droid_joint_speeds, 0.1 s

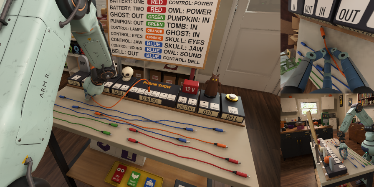R joints -13 30 105 66 35 61, 484 262 23, 14 60 -79, -19 -76 -62, 0, tips 0 -5 148, 5 5 149, -6 4 149. Torso joints 200. Base. Camera -41 -224 491, 77 30 -56, 36 -93 0

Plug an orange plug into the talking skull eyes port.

[0.00, -0.01, 0.01, 0.01, 0.00, -0.01, 0.90, 0.000, -0.087, 0.018, 0.090, 0.047, 0.009, -0.082, 0.057, 0.018, 0.000, 0.000, 0.000, 0.00]
